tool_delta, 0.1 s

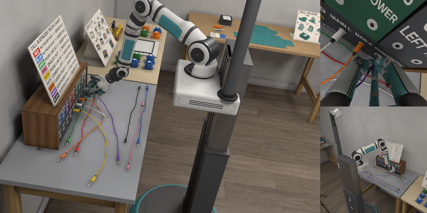R -263 1095 1729, -71 70 5, 28 22 93, 8, tips 0 -10 146, 11 -3 146, 5 8 146, -6 14 148, -13 -9 148. Camera 1169, 7 55 83, 99 -13 0

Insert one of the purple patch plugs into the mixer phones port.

R504499505500500500492t500501500i498501499m498498499r501491497l506506497
